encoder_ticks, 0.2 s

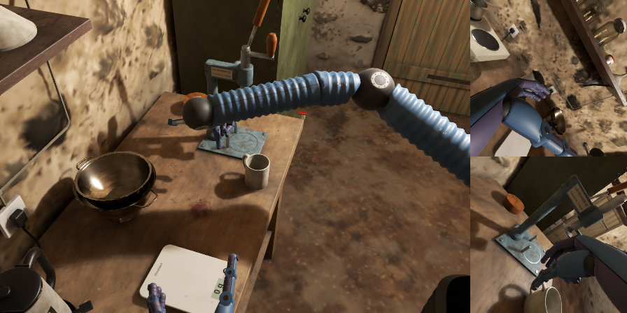R joints 123 20 -119 60 82 -115 116, 919 -295 1042, -11 -17 -98, -3 -98 18, 36, tips 15 16 145, 23 67 142, 6 67 142, -9 32 70. L joints 62 34 1 120 49 -83 118, 737 309 1283, 56 -82 7, -79 -51 33, 116, tips 15 27 139, 23 -111 142, 6 -111 142, -11 -111 137. Torso joints 236. Camera 566 615 1864, 23 -70 -68, -95 -32 1
3446,2277,698,2731,2976,735,3363,36,15,16,145,23,67,142,6,67,142,-9,32,70,2752,2431,2057,3412,2611,1108,3396,116,15,27,139,23,-111,142,6,-111,142,-11,-111,137,236

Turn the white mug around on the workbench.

3490,2257,577,2717,3139,733,3409,36,15,16,145,23,67,142,6,67,142,-9,32,70,2752,2432,2057,3412,2611,1107,3396,116,15,27,139,23,-111,142,6,-111,142,-11,-111,137,236
